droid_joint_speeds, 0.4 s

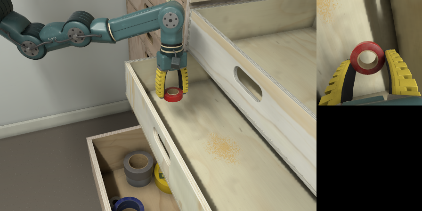R joints -66 50 45 15 -10 -107 62, 322 475 484, 18 -3 -98, 1 -100 3, 57. Torso joints 482. Base. Camera 1034 163 1066, -73 27 -63, 34 94 1

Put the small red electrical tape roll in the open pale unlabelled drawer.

[-0.02, 0.18, -0.48, -0.13, 0.15, 0.24, 0.19, 0.49, 0.000, 0.000, 0.000, 0.000]
